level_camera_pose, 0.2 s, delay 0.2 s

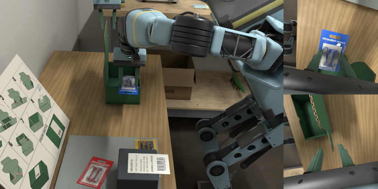R -120 502 1319, 3 98 -20, -100 3 -2, 40. L -19 587 1011, -1 100 0, -100 -1 -1, 44. Base. Camera 1450, 3 54 84, 100 -5 0
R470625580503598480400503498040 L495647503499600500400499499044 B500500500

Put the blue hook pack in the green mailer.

L493648527499600500400499497038
